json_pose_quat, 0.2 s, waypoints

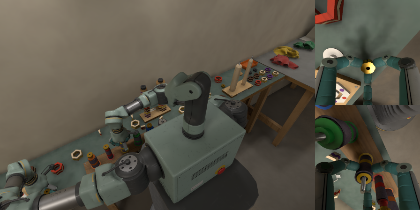R 384 177 74, 3 0 -100, -50 86 -2, 33, tips 0 -27 132, 15 9 132, -24 14 133. L 377 608 19, 0 0 -100, -50 -87 0, 25, tips 0 21 132, 17 -10 132, -18 -10 132. Base. Camera -233 250 924, 64 -32 -69, -51 -86 -7
{"right": {"position": [0.384, 0.177, 0.074], "rotation": [0.012, -0.260, 0.966, -0.005], "gripper": 0.033, "thumb": [0.000, -0.027, 0.132], "index": [0.015, 0.009, 0.132], "middle": [-0.024, 0.014, 0.133]}, "left": {"position": [0.377, 0.608, 0.019], "rotation": [0.001, 0.966, -0.258, -0.001], "gripper": 0.025, "thumb": [0.000, 0.021, 0.132], "index": [0.017, -0.010, 0.132], "middle": [-0.018, -0.010, 0.132]}, "base": [0.000, 0.000, 0.000]}

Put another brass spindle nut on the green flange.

{"right": {"position": [0.384, 0.176, 0.079], "gripper": 0.040, "thumb": [0.000, -0.031, 0.132], "index": [0.019, 0.011, 0.132], "middle": [-0.028, 0.016, 0.133]}, "left": {"position": [0.378, 0.603, 0.070], "rotation": [0.001, 0.969, -0.245, -0.001], "gripper": 0.009, "thumb": [0.000, 0.018, 0.131], "index": [0.013, -0.006, 0.130], "middle": [-0.012, -0.007, 0.130]}}
